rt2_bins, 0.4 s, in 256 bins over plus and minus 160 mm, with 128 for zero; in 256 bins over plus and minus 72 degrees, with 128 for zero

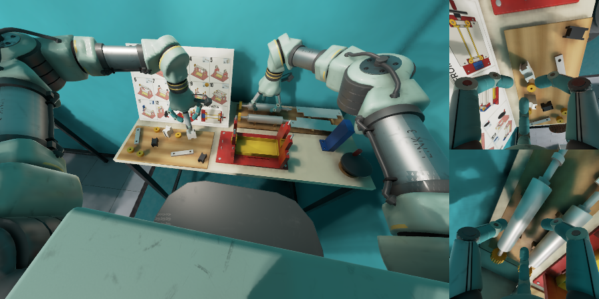R 675 -65 59, 14 1 -99, -99 -6 -14, 65, tips 0 -41 147, 35 21 147, -35 21 147. L 481 225 87, 0 0 -100, -90 -45 0, 39, tips 0 28 133, 24 -14 133, -24 -14 133. Base. Camera 97 14 509, 56 10 -83, 18 -98 0

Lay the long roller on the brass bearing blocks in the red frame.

0 129 128 117 128 128 128 138 128 128 128 128 128 128 128 128 128 128 128 128 128 128 128 184 128 128 128 128 128 128 128 128 128 128 128 128
